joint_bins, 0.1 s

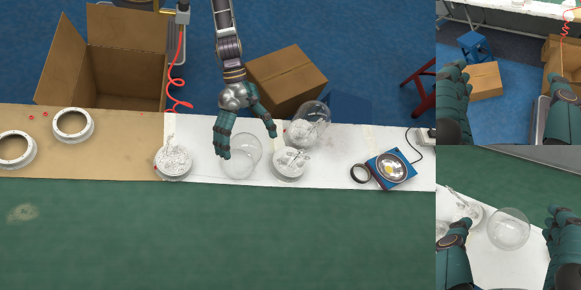R joints 45 52 -46 51 54 24 60, 503 -1214 943, 30 -66 -69, -91 -41 -1, 195, tips 0 -112 233, 37 111 235, 0 111 235, -37 111 235. L joints 3 39 -9 123 81 45 -69, 614 -24 894, 22 -83 -52, -96 -28 3, 202, tips 0 120 232, 37 -117 234, 0 -117 234, -37 -117 234. Torso joints 25. Camera 172 -1896 2091, 16 49 -86, 99 -4 16

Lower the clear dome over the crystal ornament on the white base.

131 131 133 128 130 124 124 225 128 130 128 128 125 128 128 125 128 128 125 128 128 128 128 128 128 128 128 255 128 128 128 128 128 128 128 128 128 128 128 128 128
